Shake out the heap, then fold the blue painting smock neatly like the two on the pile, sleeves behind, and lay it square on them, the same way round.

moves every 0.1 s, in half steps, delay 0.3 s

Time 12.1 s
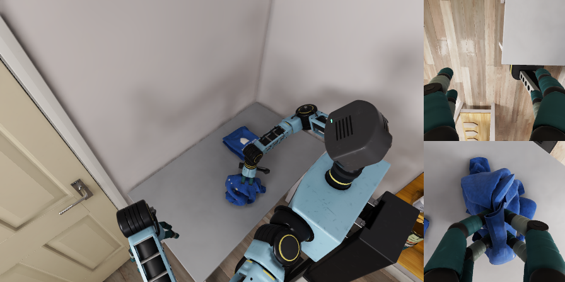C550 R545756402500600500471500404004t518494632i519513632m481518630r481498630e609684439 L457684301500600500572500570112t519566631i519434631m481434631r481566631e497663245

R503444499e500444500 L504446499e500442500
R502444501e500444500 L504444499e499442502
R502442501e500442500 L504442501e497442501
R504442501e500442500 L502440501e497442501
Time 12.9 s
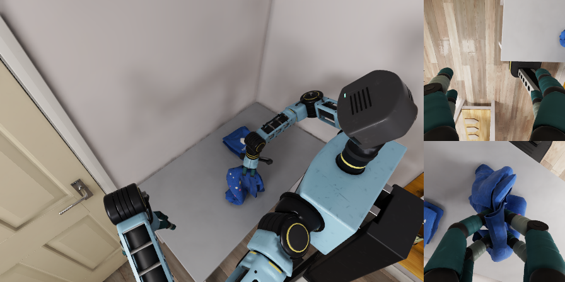C550 R545736402500600500471500404004t518494632i519513632m481518630r481498630e609665439 L457665301500600500572500570112t519566631i519434631m481434631r481566631e497644245

Re498476499 L504482499
hold
hold
R502496501499500502500
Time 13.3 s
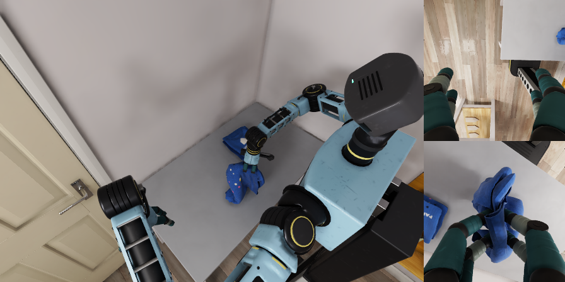C550 R545729402500600500471500404004t518494632i519513632m481518630r481498630e609656439 L457658301500600500572500570112t519566631i519434631m481434631r481566631e497635245

hold
hold
hold
hold
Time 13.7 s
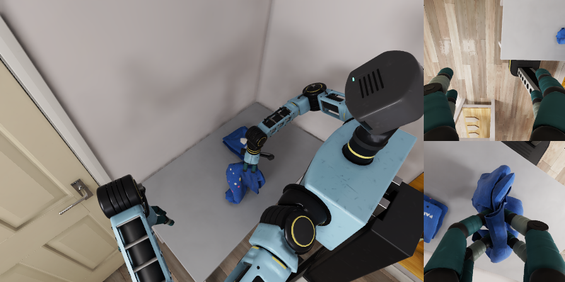C550 R545729402500600500471500404004t518494632i519513632m481518630r481498630e609655439 L457657301500600500572500570112t519566631i519434631m481434631r481566631e497634245

hold
hold
hold
hold
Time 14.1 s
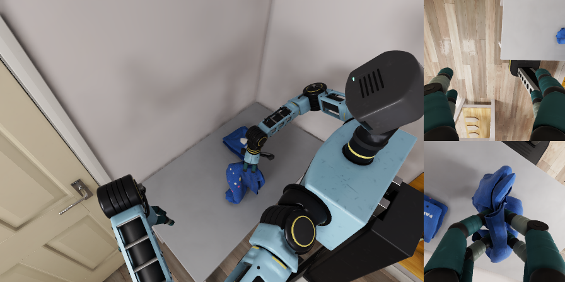C550 R545729402500600499471499404004t518494632i519513632m481518630r481498630e609655439 L458657301500600500572500570112t519566631i519434631m481434631r481566631e497634245

hold
hold
hold
hold
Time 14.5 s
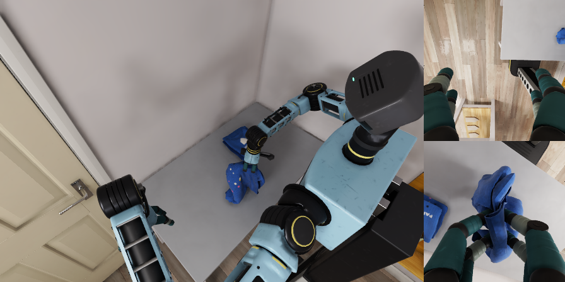C550 R545729402500600499471499404004t518494632i519513632m481518630r481498630e609655439 L457657301500600500572500570112t519566631i519434631m481434631r481566631e497634245

hold
hold
hold
hold
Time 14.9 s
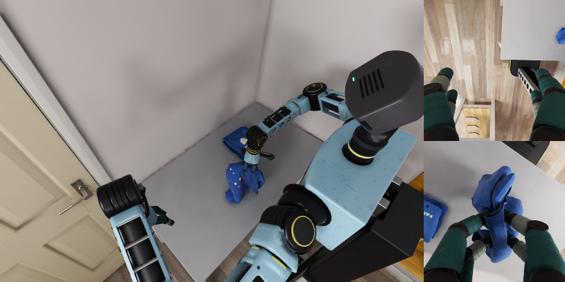C550 R545729402500600499471499404004t518494632i519513632m481518630r481498630e609655439 L457657301500600500572500570112t519566631i519434631m481434631r481566631e497634245

hold
hold
hold
hold
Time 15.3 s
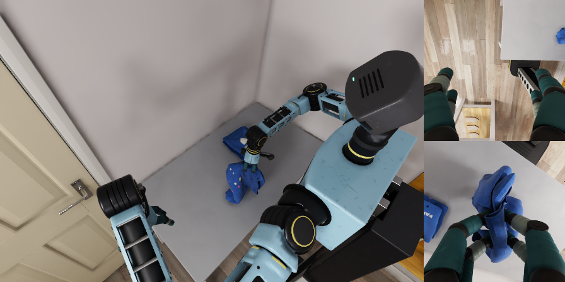C550 R545729402500600499471499404004t518494632i519513632m481518630r481498630e609655439 L457657301500600500572500570112t519566631i519434631m481434631r481566631e497634245

hold
hold
hold
hold
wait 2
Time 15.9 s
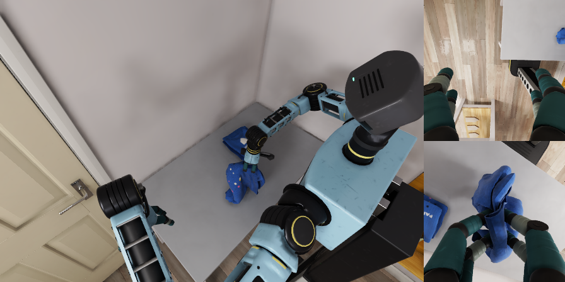C550 R545729402500600499471499404004t518494632i519513632m481518630r481498630e609655439 L457657301500600500572500570112t519566631i519434631m481434631r481566631e497634245

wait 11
R504496499
R504490499
R502478501499500502500
R502468501
R501456503497500503500
R501446503496500505500
R497432501494500504500
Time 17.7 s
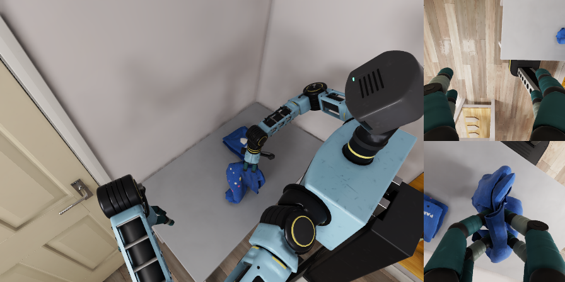C550 R545727402499600499471499404004t518494632i519513632m481518630r481498630e610654439 L457657301500600500572500570112t519566631i519434631m481434631r481566631e497634245

R494422504494500506500
R490412505494500506500
R489408507494500506500
R485408507494500506500
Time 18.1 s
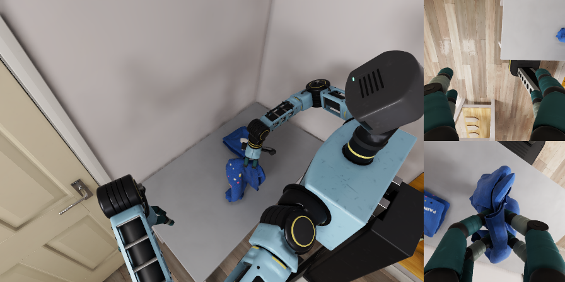C550 R544719402497600497471497404004t518494632i519513632m481518631r481498630e612651441 L457657301500600500572500570112t519566631i519434631m481434631r481566631e497634245

R482408508493500508500
R480410510493498508500
R479410512493498508500e494464504
R477412511493500508500e490464503
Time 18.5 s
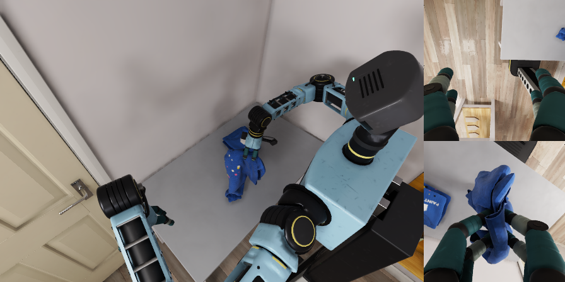C550 R542704403493600494471492405004t518494632i519513632m481518631r481498630e613646443 L457657301500600500572500570112t519566631i519434631m481434631r481566631e497634245

R476412513493500508500e492462504
R474414512493500508500
R472416513492500510500
R469418514493502513500
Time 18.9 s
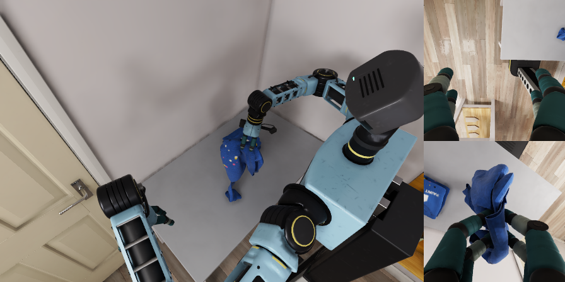C550 R537689405489599490472487405004t518494632i519513632m481518631r481498630e613640444 L457657301500600500572500570112t519566631i519434631m481434631r481566631e498634245

R467420516496502516500
R461420520498504518500
R454422522498504518500
R449424524498504518500
